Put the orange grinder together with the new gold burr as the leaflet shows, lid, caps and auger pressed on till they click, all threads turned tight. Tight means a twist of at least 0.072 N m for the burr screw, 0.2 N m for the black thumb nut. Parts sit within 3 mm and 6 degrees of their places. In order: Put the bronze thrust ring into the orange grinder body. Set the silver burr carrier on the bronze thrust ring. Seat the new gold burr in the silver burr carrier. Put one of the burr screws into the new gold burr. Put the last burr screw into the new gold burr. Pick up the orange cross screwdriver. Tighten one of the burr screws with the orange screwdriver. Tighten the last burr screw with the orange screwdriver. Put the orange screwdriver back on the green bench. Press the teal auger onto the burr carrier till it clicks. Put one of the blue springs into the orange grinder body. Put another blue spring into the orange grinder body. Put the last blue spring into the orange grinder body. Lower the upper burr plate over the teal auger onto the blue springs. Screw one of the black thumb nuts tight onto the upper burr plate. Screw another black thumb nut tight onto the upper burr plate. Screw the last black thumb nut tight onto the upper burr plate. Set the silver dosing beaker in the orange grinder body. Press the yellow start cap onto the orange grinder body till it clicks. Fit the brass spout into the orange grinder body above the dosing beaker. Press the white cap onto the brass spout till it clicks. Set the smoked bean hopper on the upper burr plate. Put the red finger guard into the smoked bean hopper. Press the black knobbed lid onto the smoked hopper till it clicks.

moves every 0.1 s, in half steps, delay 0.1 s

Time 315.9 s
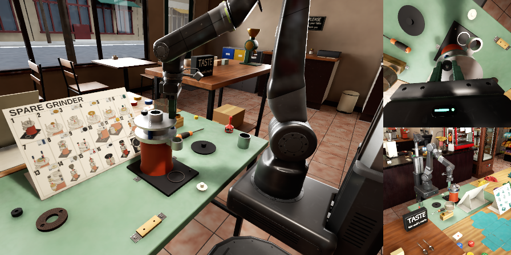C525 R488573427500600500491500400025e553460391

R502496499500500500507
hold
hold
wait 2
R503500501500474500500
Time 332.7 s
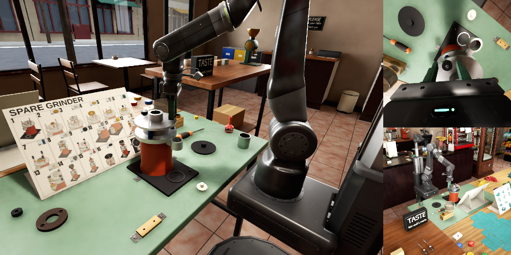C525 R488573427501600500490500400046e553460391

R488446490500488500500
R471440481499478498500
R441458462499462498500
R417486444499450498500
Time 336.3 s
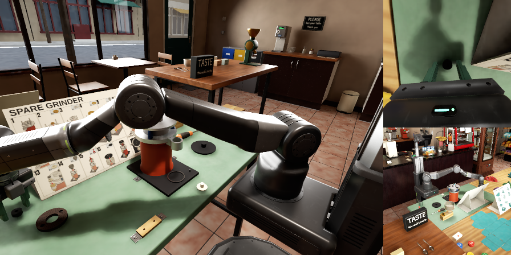C525 R381625360489599505542500591046e475536361

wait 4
R503498501500500500460
R503498501500500500460
R503498501498500501460
hold
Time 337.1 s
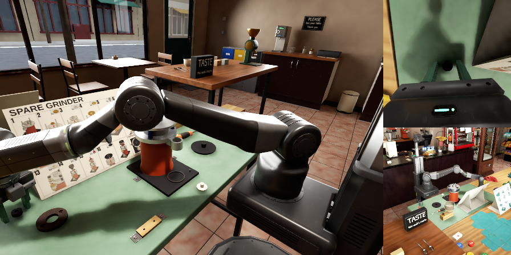C525 R381627360489599505542500591046e475537361

R503496501500500500460
R502496499500500500476
R502494499
R504478500501498502500
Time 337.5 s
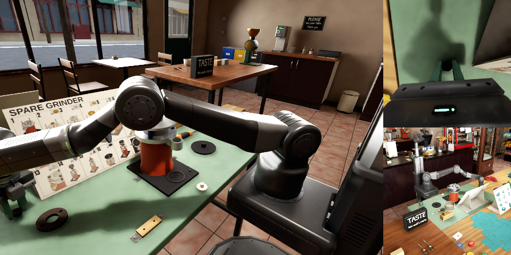C525 R381626360489599505542500591024e475537361

R508458504501492502500
R528436513500472500500
R550426524499450498500
R566418533500434500500
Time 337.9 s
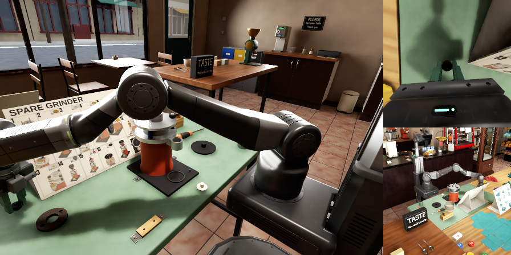C525 R383619361488599504533500594024e478528362

R577422540500424500500
R583426539500416500500
R584430541502412499500
R583434539501410497500
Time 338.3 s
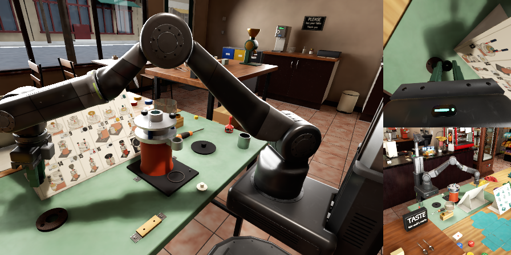C525 R399602369487599496477501597024e490503369

R581438538501408497500
R579442539500408500500
R579444541500410500500
R581446540501410497500
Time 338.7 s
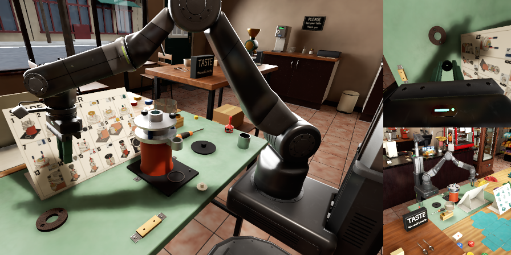C525 R417588378492599490420500560024e503487376

R581446540501408497500
R584446541499408498500
R587446544500410500500
R590448545502410499500
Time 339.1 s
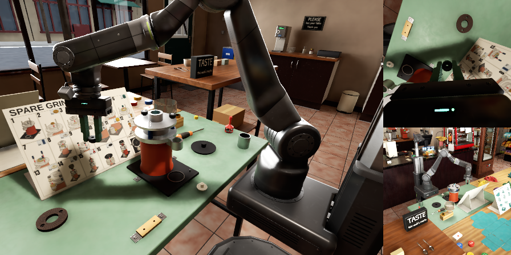C525 R437575388502599487401500486024e520474383

R591448549502410499500
R594450552501412497500
R597454553501418497500
R594468550499430498500
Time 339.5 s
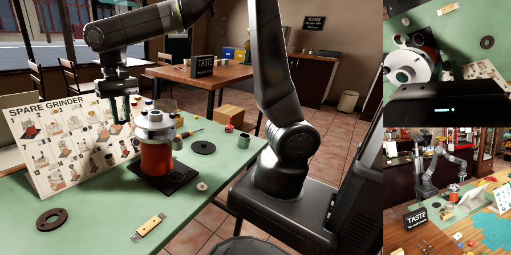C525 R454566398508599491426500433024e532467385

R581486546500442500500
R549512529502464499500
R519530510502484499500
R503524501
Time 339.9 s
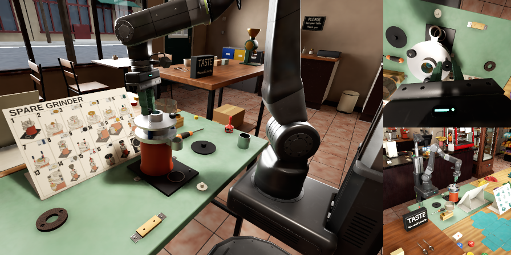C525 R471563407511599495460500408024e544463387

hold
hold
hold
hold
hold
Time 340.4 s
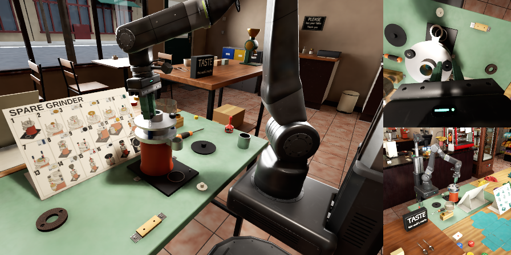C525 R471566407511599496462500408024e542463387

R502504499
R502510499
R500514500
R500512500
R502512499
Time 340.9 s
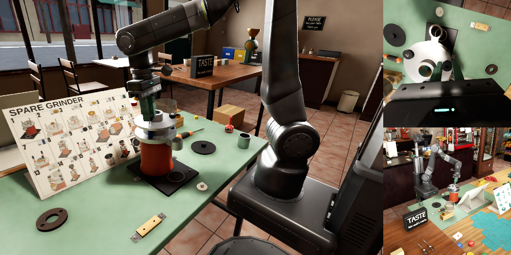C525 R471568407511599496462500408024e541464387

R503512501
R503514501
R502514499
R502512499
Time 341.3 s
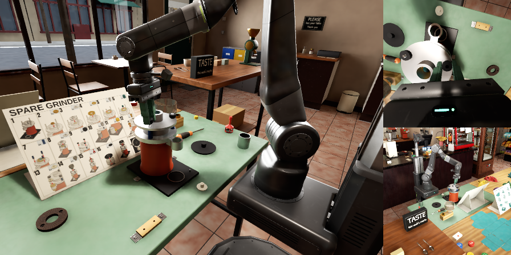C525 R471571407511599496462500408024e540464387

hold
R500500500
hold
hold
R500500500498548501500
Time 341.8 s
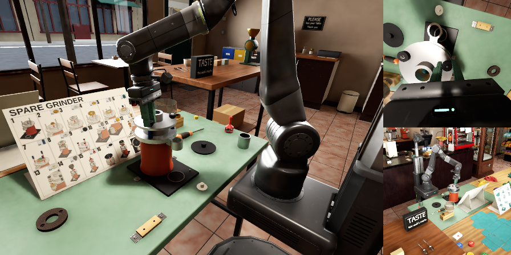C525 R471573407511599496462500408024e539464387

R500500500498596501500
R500500500500612500500
R500500500500614500500
R500500500500614500500
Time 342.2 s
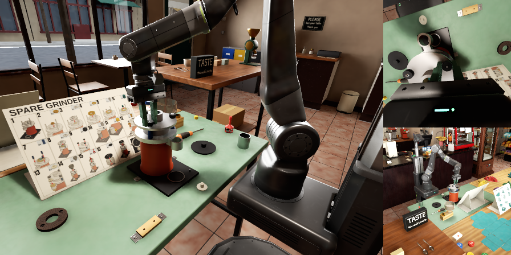C525 R471573406507599490418500443024e540464388

R500500500500614500500
R500500500500614500500
R501500502500612500500
R501500502500612500500
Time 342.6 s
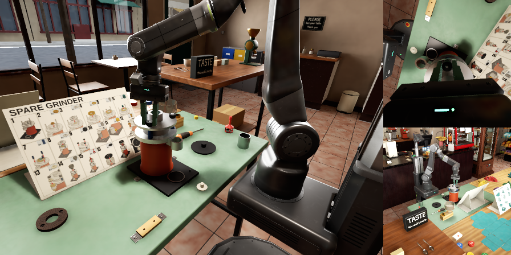C525 R470573406497599488404500526024e545462388

R501500502500614500500
R501500502500614500500
R501500502500614500500
R501500502500614500500
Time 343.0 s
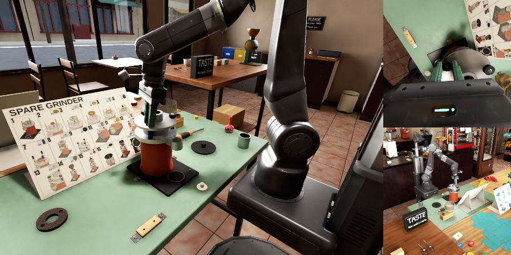C525 R470573407489599495457500590024e549461387

R503500501500614500500
R503500501500614500500
R503500501500612500500
R503500501500612500500
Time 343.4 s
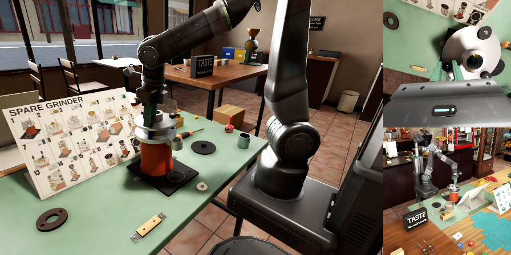C525 R470573407489599505542500591024e550461385

R503500501500614500500
R504500500500614500500
R504500500498614501500
R504500499498614501500
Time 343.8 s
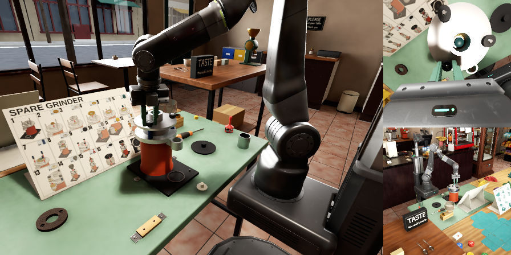C525 R470573407497599512596500528024e546462384

R504500499500614500500
R504500499500614500500
R502500499498614501500
R502500499500614500500
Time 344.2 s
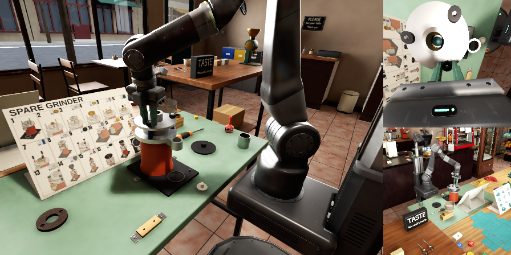C525 R471573407507599511583500444024e542463384

R501500497500606500500
R502500499501566502500
hold
hold
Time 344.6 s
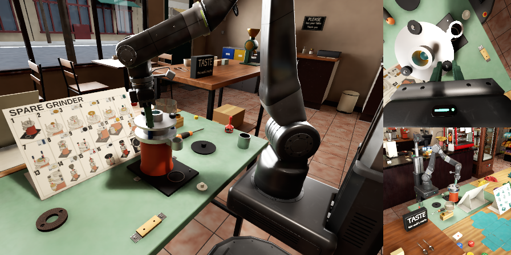C525 R471573407512599503526500404024e539464386

R500500500500500500500
hold
hold
R500500500500500500510
R500500500500500500508
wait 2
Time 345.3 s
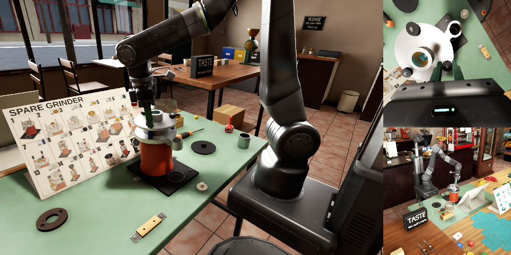C525 R471573407512599503525500403028e539464386

R502500499501492502500
R503498501499452503500
R501498502498410505500
R501498502496392506500
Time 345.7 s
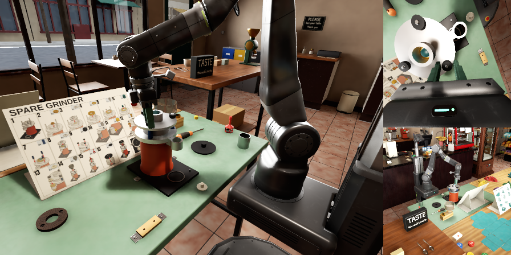C525 R471573407510599505548500412032e539464385

R503500501495388504500
R500500500494388502500
R500498500494388502500
R500498500494388500500
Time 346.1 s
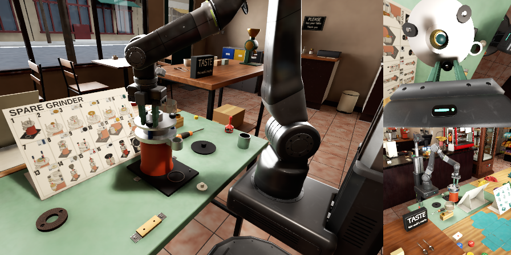C525 R470573407502600506598500479032e543463385

R502500499494388500500
R502500499495388498500
R502498499497388497500
R502498499497386497500
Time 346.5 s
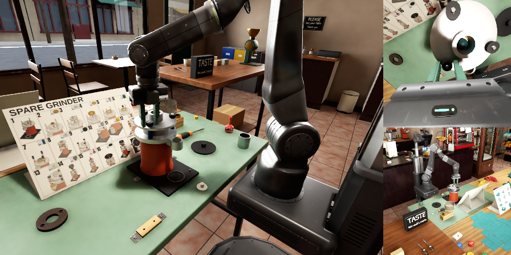C525 R470573407499600502580500560032e545462386

R503498501497386497500
R503500501499388498500
R502500499500388500500
R502500499500388500500
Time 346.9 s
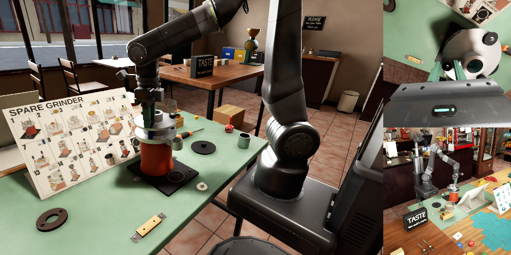C525 R470573407500600500507500600032e544462386

R501498502500388500500
R501498502500388500500
R502500499500388500500
R502500499500388500500
